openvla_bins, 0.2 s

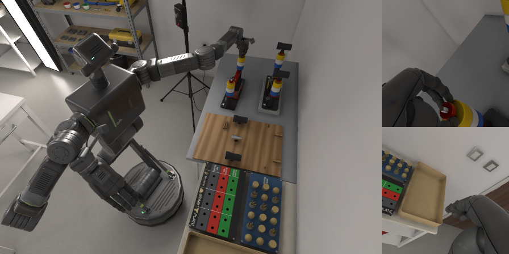R -220 202 713, 5 61 79, 84 40 -36, 96, tips 15 -12 123, 21 106 124, 4 106 125, -13 107 122, -28 104 102. L 336 -476 1485, 4 62 79, -59 65 -48, 21, tips 16 -29 124, 23 -67 126, 6 -63 124, -9 -40 64, -21 -39 58. Base. Camera 1126, -5 -61 -79

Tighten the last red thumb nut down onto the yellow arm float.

128 128 128 128 128 128 255 128 128 128 128 128 128 128 128 128 128 128 128 128 128 128 128 128 127 131 167 180 13 128 126 127 128 130 127 128 129 127 128 128 126 128 127 127 128 128 128
